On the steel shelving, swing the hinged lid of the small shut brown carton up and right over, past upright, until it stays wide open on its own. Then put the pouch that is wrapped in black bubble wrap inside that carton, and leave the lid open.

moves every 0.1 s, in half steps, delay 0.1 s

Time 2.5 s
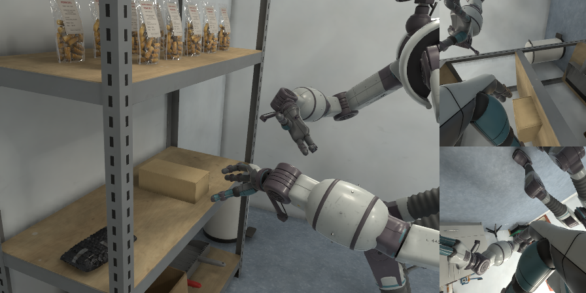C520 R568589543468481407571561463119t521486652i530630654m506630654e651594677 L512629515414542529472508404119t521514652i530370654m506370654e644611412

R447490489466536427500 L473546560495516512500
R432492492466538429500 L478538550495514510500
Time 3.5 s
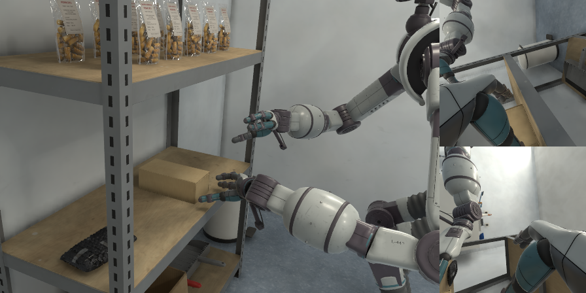C520 R526592547415525454519433428119t521486652i530630654m506630654e651606666 L506640530414534537461500408119t521514652i530370654m506370654e633618423

R427522514465532443500
R429524512466534447500
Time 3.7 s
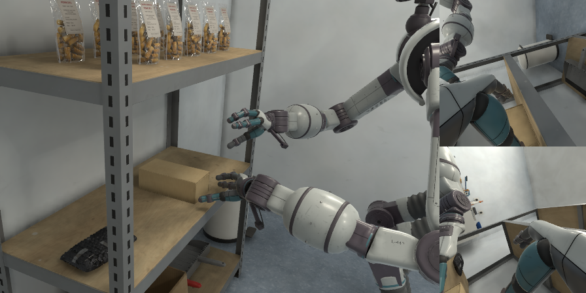C520 R518595548417539459495423437119t521486652i530630654m506630654e647605665 L506640530414534537461500408119t521514652i530370654m506370654e633618423

R433522514468534451500
R441522511472532457500
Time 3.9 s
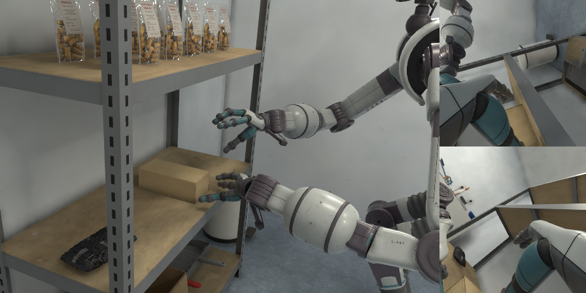C520 R511598550421549463473419449119t521486652i530630654m506630654e643604663 L506640530414534537461500408119t521514652i530370654m506370654e633618422

R449516512477528464500 L500500500500502500500
R459514509482522470500
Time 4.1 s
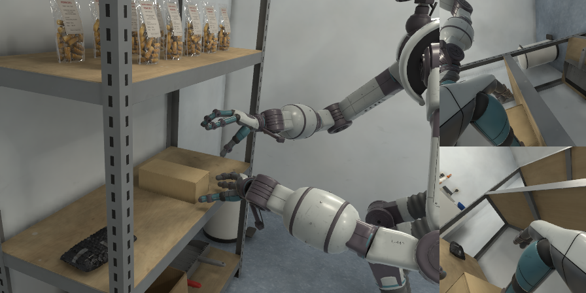C520 R505601551426558465456419461119t521486652i530630654m506630654e640605660 L506640530414534537461500408119t521514652i530370654m506370654e633618423

R471508508488518481500
R481504506495512490500
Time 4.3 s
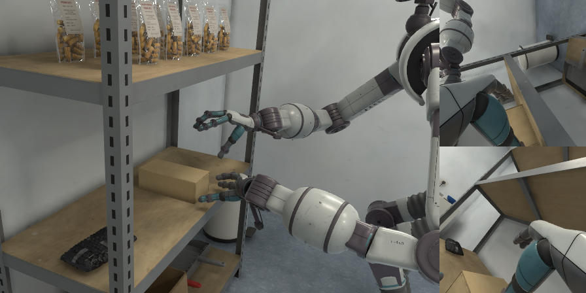C520 R501603552430563466445422470119t521486652i530630654m506630654e636604658 L506640530414534538460500408119t521514652i530370654m506370654e633618422

R490502503498506496500 L500500500
hold
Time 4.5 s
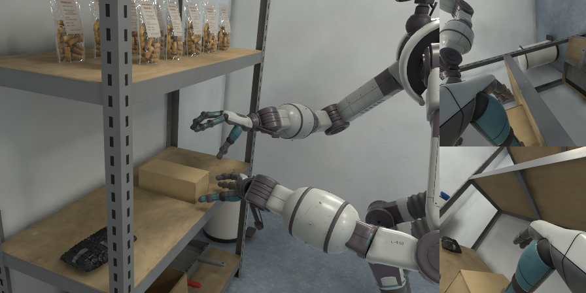C520 R499603553431564468442423473119t521486652i530630654m506630654e636605656 L506640530414534538460500408119t521514652i530370654m506370654e633618422

hold
hold
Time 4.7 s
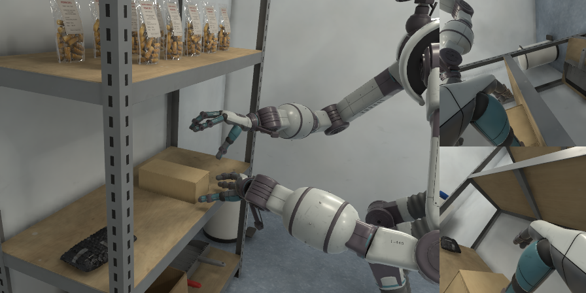C520 R499603553431564468441424474119t521486652i530630654m506630654e635605656 L506640530414534538460500408119t521514652i530370654m506370654e633618422

R500498500 L498500500
R494500505 L492500503500498500500
R483500509 L481500506
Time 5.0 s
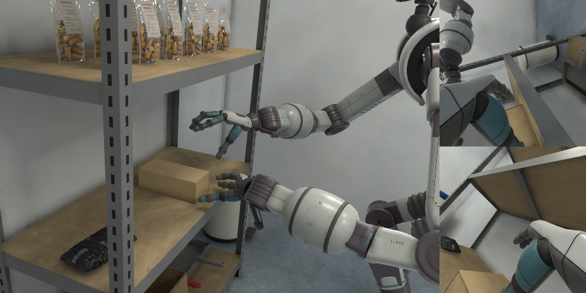C520 R499603553430564468441423473119t521486652i530630654m506630654e635605656 L506640530414534538460500408119t521514652i530370654m506370654e633618422

R473502514500498500500 L471500512
R466504517 L463500515
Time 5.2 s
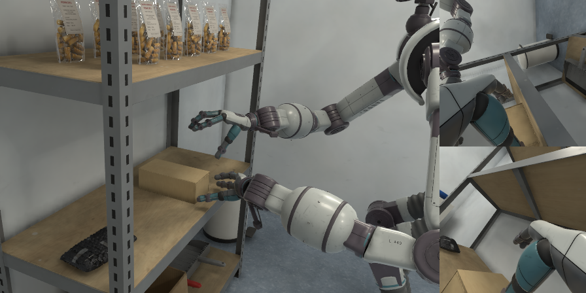C520 R498603554430564468441423473119t521486652i530630654m506630654e634605656 L504640530414534537461500408119t521514652i530370654m506370654e632618423

R470504518500498500500 L460500519
R479502512500498500500 L462502517
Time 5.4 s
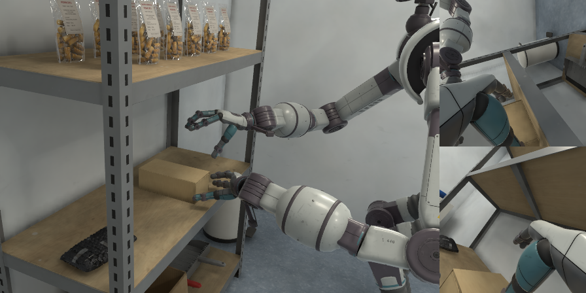C520 R494604556431564467442423473119t521486652i530630654m506630654e633603656 L500640532414534537461500408119t521514652i530370654m506370654e628619425

R490500505 L471502512500498500500
L479500508
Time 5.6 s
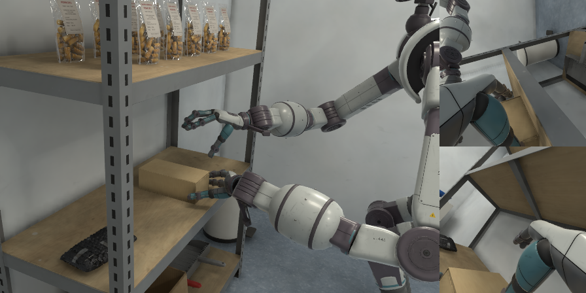C520 R492604557431564467442423473119t521486652i530630654m506630654e631602657 L496640534414534537461500408119t521514652i530370654m506370654e624620428

hold
hold
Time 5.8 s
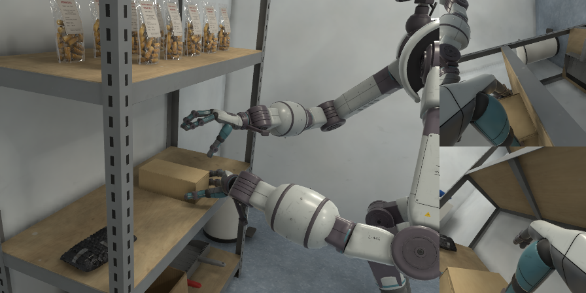C520 R491604557431564467442423472119t521486652i530630654m506630654e631602657 L494640535413534536461500408119t521514652i530370654m506370654e623620429

hold
hold
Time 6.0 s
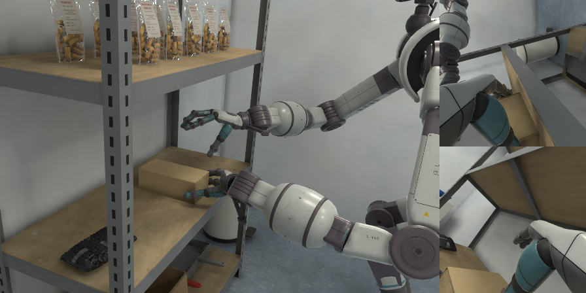C520 R492604557431564467442423472119t521486652i530630654m506630654e631602657 L494640535413534536461500408119t521514652i530370654m506370654e622620430

Lt500499500i500501500m500502500
Lt500496501i500505501m500505500
Lt500496501i500505501m500505500
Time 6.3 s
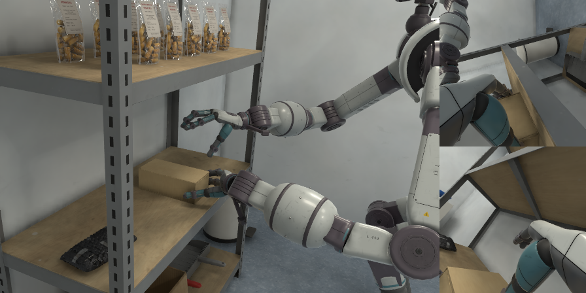C520 R492604557431564467442423472119t521486652i530630654m506630654e631602657 L494640535413534536461500408119t522513652i530372654m506371654e622620429

Lt500493501i500507501m500505500
Lt500493501i500506500m500505500
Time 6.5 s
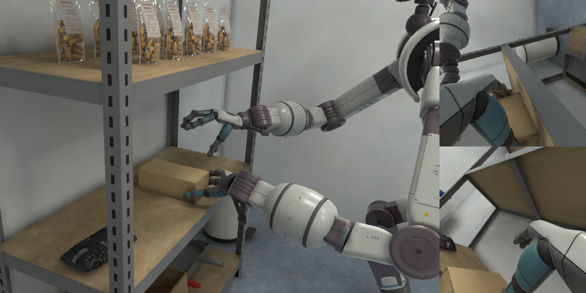C520 R492604557431564467442423472119t521486652i530630654m506630654e631602657 L494640535413534536461500408115t522510653i530375655m506374654e622620429

Lt500498500i500499500m500505500
Lt499501500i500497500m500505500
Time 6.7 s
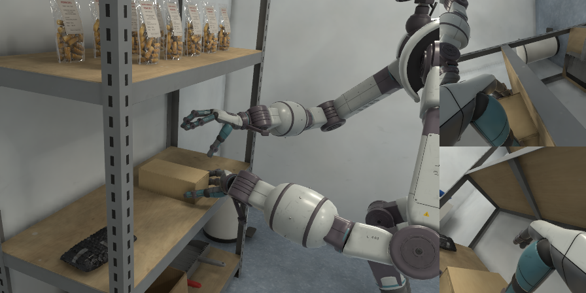C520 R492604557431564467442423472119t521486652i530630654m506630654e631602657 L494640535413534536461500408107t522506653i530379655m506378654e622620429

Lm500505500
Lt500498500i500501500m499500500
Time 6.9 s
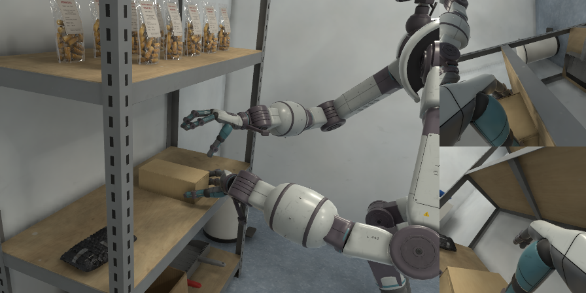C520 R492604557431564467442423472119t521486652i530630654m506630654e631602657 L494640535413534536461500408110t521508653i530375655m506381654e622620429

Lt500487502i500507501m500502500
Lt501478502i500513502m500505500
Lt500474502i500515502m500509500
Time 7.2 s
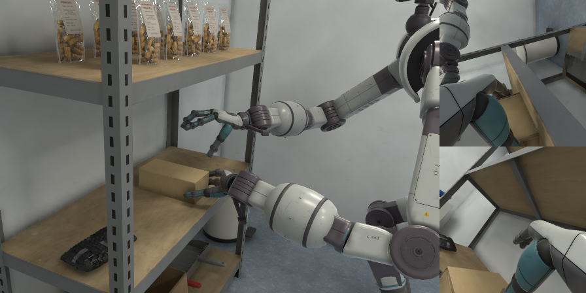C520 R492604557431564467442423472119t521486652i530630654m506630654e631602657 L494640535413534536461500408106t522505653i530378655m505380654e622620429

Lt500478502
Lt500478501i499515502m500512500
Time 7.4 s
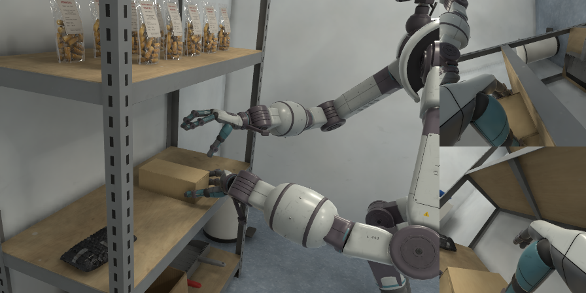C520 R492604557431564467442423472119t521486652i530630654m506630654e631602657 L494640535413534536461500408099t522500654i530380655m506380654e622620429

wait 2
R497512494497500506500
R493524487495500512500
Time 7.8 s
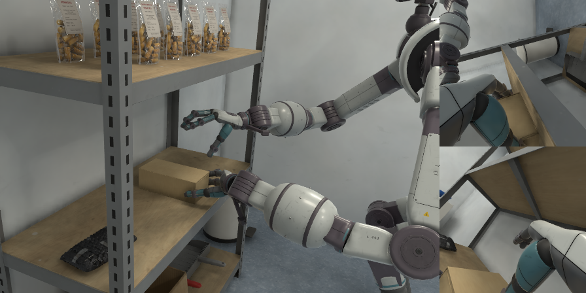C520 R492604557431564467442423472119t521486652i530630654m506630654e631602657 L494640535413534536461500408099t522501654i530381655m505381654e622620429

R490540479492502517500
R486542477490502521500
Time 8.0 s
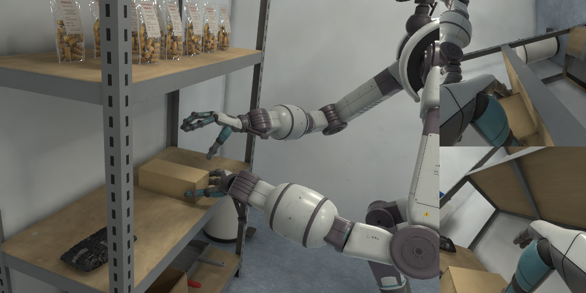C520 R491606556429561466445421474119t521486652i530630654m506630654e633607653 L494640535413534536461500408099t522501654i530381655m505381654e622620429

R486546475490502521500
R486538477492502517500
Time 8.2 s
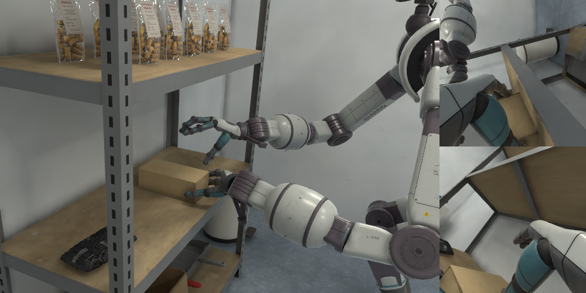C520 R489610554424555464450416476119t521486652i530630654m506630654e638616642 L494640535413534536461500408099t522501654i530381655m505381654e622620429

R484526475495502510500
R484508475
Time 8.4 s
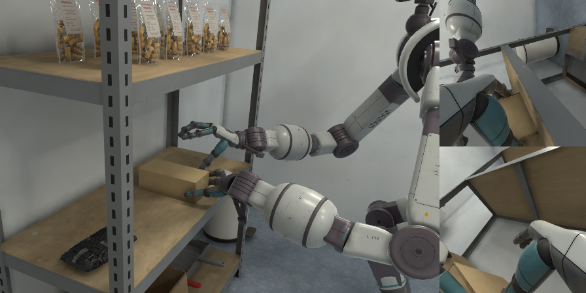C520 R487614551421549463456413479119t521486652i530630654m506630654e641623631 L494640535413534536461500408099t522501654i530381655m505381654e622620429

R488490481
R493480487
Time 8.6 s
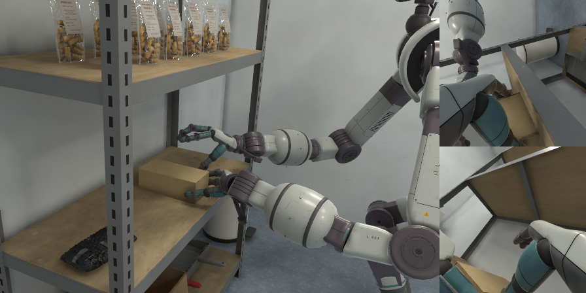C520 R485615549420547463457412480119t520486652i530630654m506630654e641625625 L494640535413534536461500408099t522501654i530382655m505382654e622620429

R497470494
R498464496498502502500t503503501
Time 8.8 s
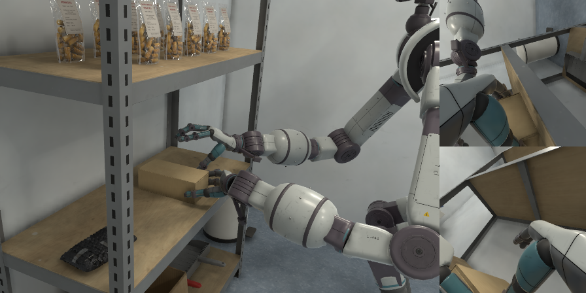C520 R485613547420548463457412480119t519483651i530630654m506630654e639624625 L494640534413534536462500408099t522501654i529382655m505382655e622620429

R498458496t504504502
R499452492498500504500t504505502
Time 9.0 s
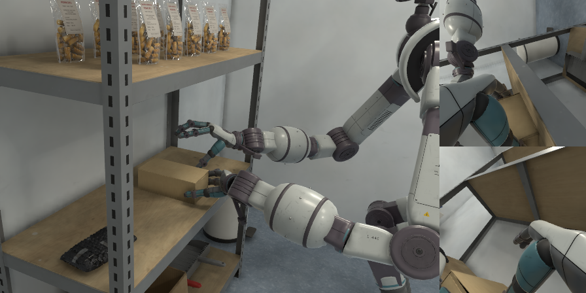C520 R485610547420547463457412480119t519483651i530630654m506630654e638624626 L493640534413534536462500408099t522502654i529382656m505383655e622620429

R497448486495500508500t505504502
R498448480493500511500t504505502 Lt499476501m501508500
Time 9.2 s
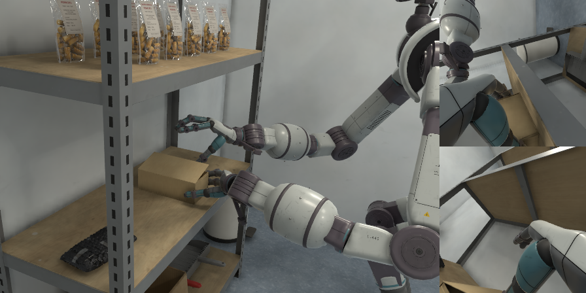C520 R484603546419546463459411480119t520485651i530630654m506630654e636622627 L494640534413534536462500408099t522502654i529382656m505383655e622620429

R495446469493500515500 L502502502
R489446461491500515500t505504502
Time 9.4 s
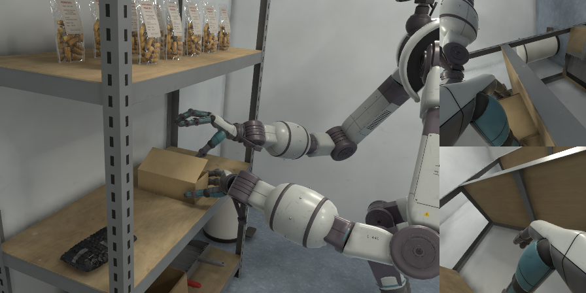C520 R484599545418543462461410482119t520485651i530630654m506630654e636623625 L493640534413534536462500408099t523502654i529383656m505383655e622620429

R478456450493502511500t505503501
R465466443t506502501
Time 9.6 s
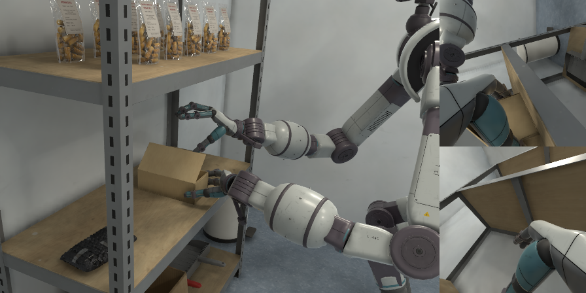C520 R484593541416538461466408483119t520488652i530630654m506630654e635624620 L493640534413534536462500408099t523502654i529383656m505383655e622620430

R453478438500502498500t505498500 Lt497476501i501512501
R447484439505502488500t499497499e427458484
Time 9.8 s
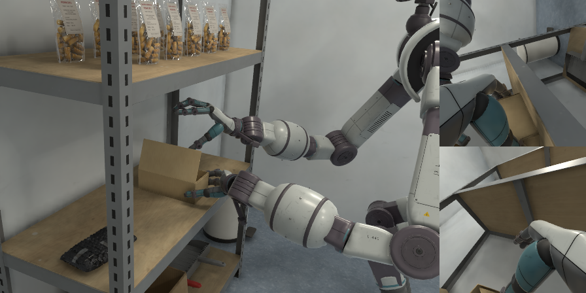C520 R480589536415536461467407485119t524490653i530630654m506630654e632624613 L494640535413534536462500408099t521501654i529382656m506382655e622620430

R443496443510504479500t497497499e411436512
R440508445510504473500t496498499 Lt501477501m500510500
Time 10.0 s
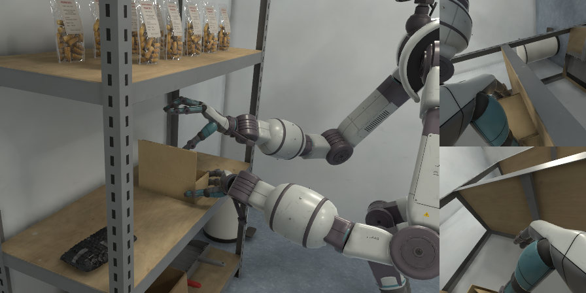C520 R475588529416540462464408483119t525488653i530630654m506630654e625620610 L494640535413534536462500408099t520501654i530382655m506382655e622620430

R442522447513502469500
R446532451513502469500e406402520
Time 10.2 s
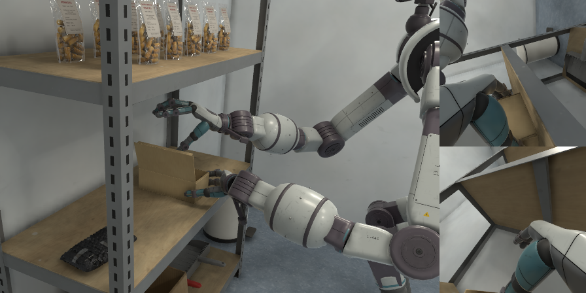C520 R469589523420548465456412481119t523487652i530630654m506630654e615613612 L494640535413534536462500408098t520501653i530382655m506382655e622620429

R449536462513502471500e408394520
R453538468512502473500e414390515
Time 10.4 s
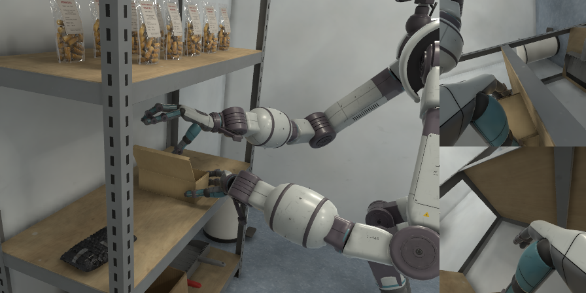C520 R463592518425558468446419477119t522486652i530630654m506630654e605603613 L494640535413534536462500408098t521501654i530382655m506382655e622620430

R460540477510502475500e425398508
R465538481510502479500e440412499
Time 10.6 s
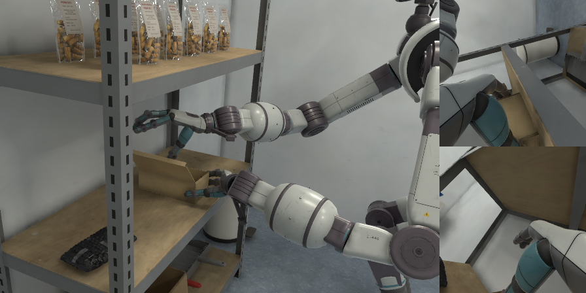C520 R458597514431566471439425475119t521486652i530630654m506630654e597593614 L494640535413534536462500408098t521501654i530382655m506382655e622620430

R471534486508502483500e451424492 Le501504506
R477526488505502486500e459432488
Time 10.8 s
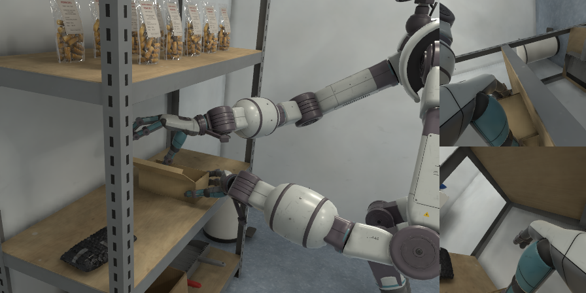C520 R455601512436572474433431473119t521486652i530630654m506630654e591584613 L494640535413534536462500408098t521501654i530382655m506382655e622620430

R486514495e472448496
R496500500502500496500e482464504
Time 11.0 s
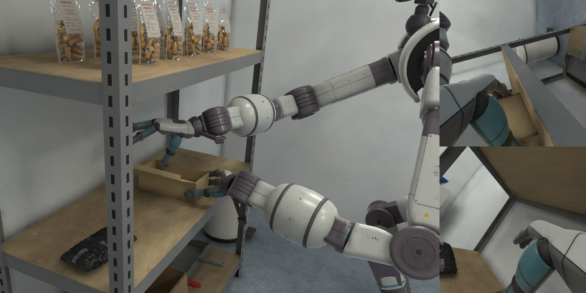C520 R452604511439575476430434472119t521486652i530630654m506630654e587577612 L494640535413534536461500408098t521501654i530382655m506382655e623621430

R501476506e484460519
R505460510e486456529
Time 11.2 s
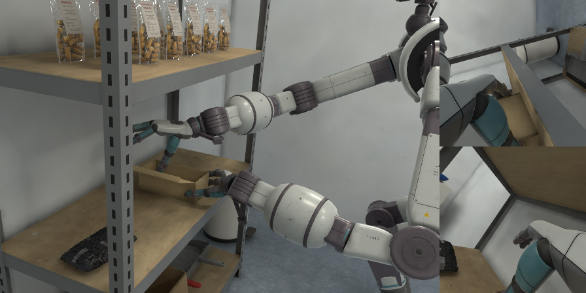C520 R452605510440576476429435472119t521486652i530630654m506630654e585574612 L494640535413534536461500408098t521501654i530382655m506382655e623621430

R503454510e488460527
R503462508e492472521
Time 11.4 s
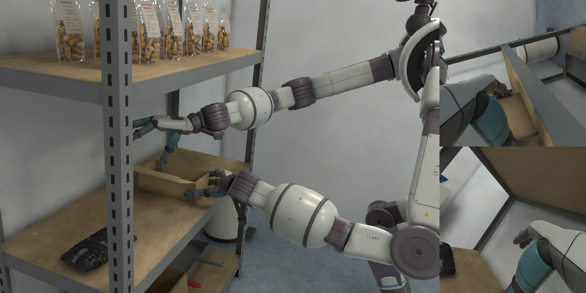C520 R452601511440576476429436472119t521486652i530630654m506630654e583569615 L494640535413534536461500408098t521501654i530382655m506382655e623621430

R501478506e497484512 Lt502477502i499512502
Re500492504
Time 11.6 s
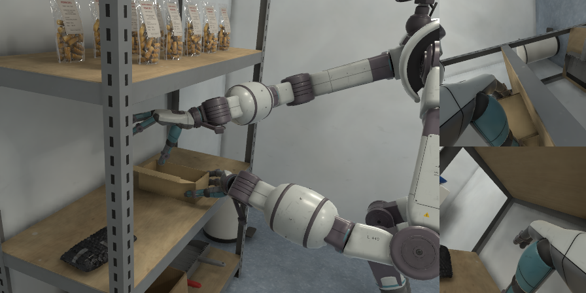C520 R453597512440577476429436472119t521486652i530630654m506630654e582567617 L494640535413534536461500408098t521501654i530382655m506382655e623621430

hold
hold
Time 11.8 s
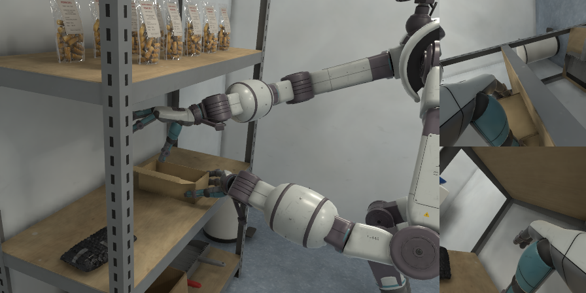C520 R453595513440577476429436472119t521486652i530630654m506630654e582566618 L494640535413534536461500408099t522501654i530382655m506382655e623621430

R512500503500502500500 Lt501483501i500510501m500507500
R527500510500504500500 Lt500494501i500503501m500502500
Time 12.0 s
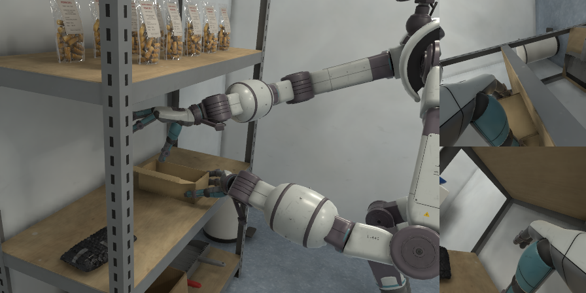C520 R453596513440577476429436472119t521486652i530630654m506630654e582566617 L494640535413534536461500408099t522501654i529382655m505382655e623621430

R549502518500506500500 Lt500501500i500499500m500499500
R566502526500510500500e528530551
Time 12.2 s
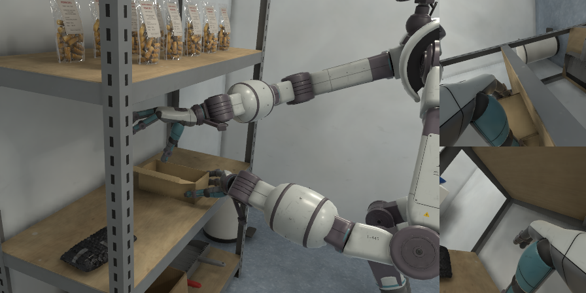C520 R455596513440577477428436473119t521486652i530630654m506630654e584567620 L494640535413534536461500408100t522502654i530381655m505381655e623621430

R586502529500512500500e535536559
R599504535500514500500e543540562 Lt500500501i500500501m500499500
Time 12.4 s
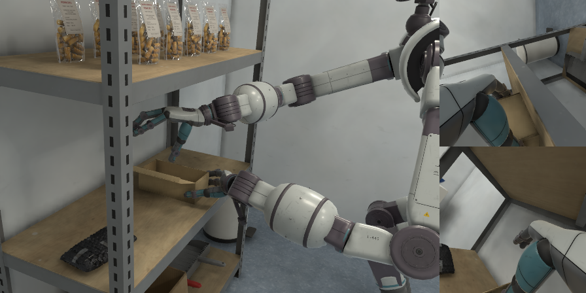C520 R462596516439577479428436475119t521486652i530630654m506630654e587570625 L494640535413534536461500408104t521504653i530379655m505380655e623621430

R605506539500514500500e547542560 L506498499t500502501i500499501m500497500
R607508541502514500500e549538556 L515496493t501505499i500494499m500491500
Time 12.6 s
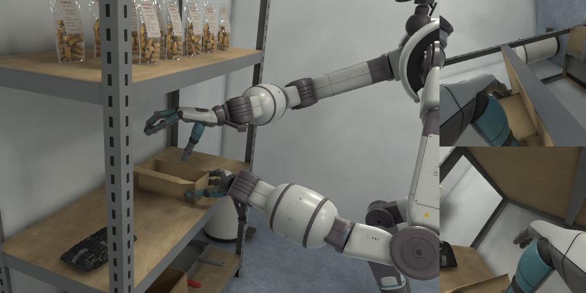C520 R472596520438576482427435479119t521486652i530630654m506630654e591575631 L494640535413534536461500408106t521505653i530378655m505380655e623621430

R605512543502512498500e551536557 L529494486t501508498i500494498m500490500
R603514545502510498500e554534555 L542492479t501507498i500495498m500493500
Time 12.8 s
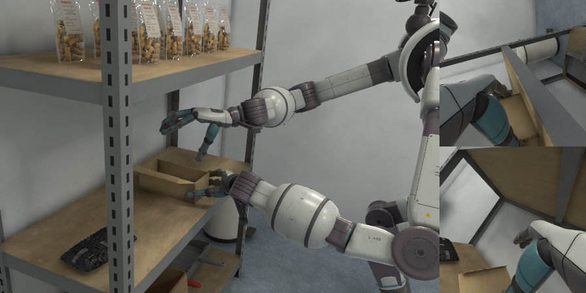C520 R483597524437576485426435482119t521486652i530630654m506630654e596579637 L495640534413534536461500408114t521509653i530374655m505376655e624620429

R600522551500508498500e557534559 L553490472502498498500
R598526554500506500500e563530562 L555484465504496496500t499501500i500496499
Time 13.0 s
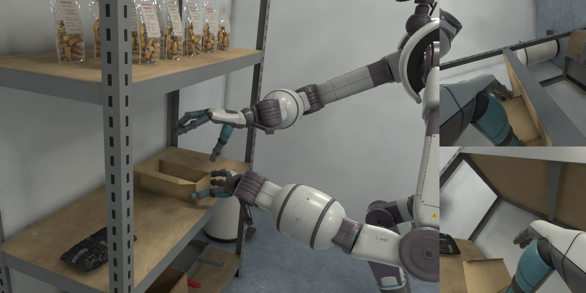C520 R494598529437576487425435485119t521486652i530630654m506630654e602583643 L499639532413534536461500408119t522513652i530374655m505370655e628619426

R596530556502504500500e567528562 L546478452507490491500
R596532556502504498500e571526560 L531472438511482487500i500497499
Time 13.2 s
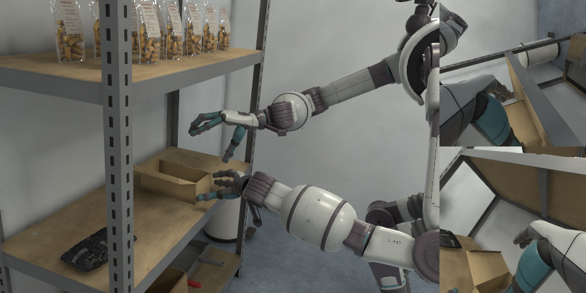C520 R504600535436576488425435487119t521486652i530630654m506630654e609586650 L505638528413535536463502407119t522516651i530373654m505369655e633618422

R594532556500504498500e573524558 L508464424518474479500
R593532558500504498500e577520557 L493458415524468472500
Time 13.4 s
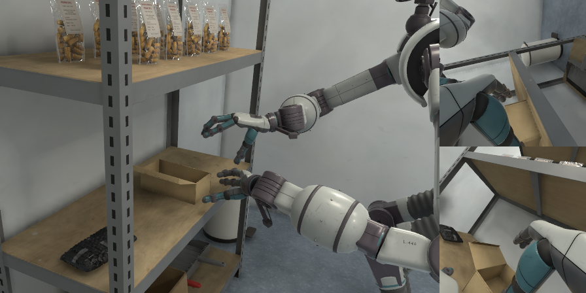C520 R514603541436576489425435487119t521486652i530630654m506630654e616589656 L509635522413538532468507405119t521514652i530370653m505369655e639616418

R595534558502504498500e581518557 L482454406527462468500e541496491
R595532558502504500500e584514555 L478454404527458468500e540506505
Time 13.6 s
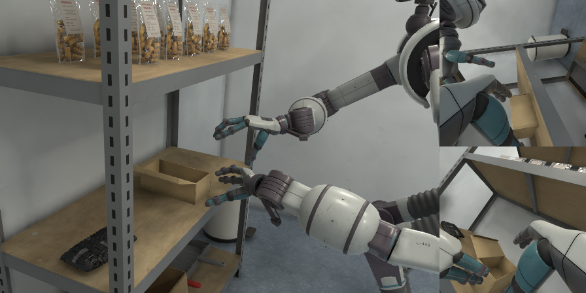C520 R524606547436576490424435489119t521486652i530630654m506630654e624591662 L508631513414544526480517404119t521514652i530370653m505369655e644614416

R593532558500504500500e588512554 L476454402527458468500e535516517
R592532556500504498500e588508550 L476452402529458468500e526522528
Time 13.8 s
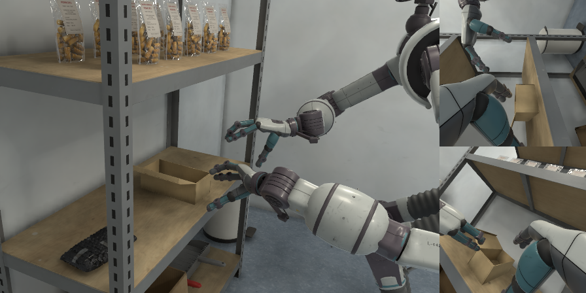C520 R533610553436576491425435489119t521486652i530630654m506630654e633593668 L506626503417552518497528404119t521514652i530370653m505369655e648614416

R582528551500504498500e581504543 L474454401529458466500e515528537
R569522542e571500536 L470456405527456468500e498534546
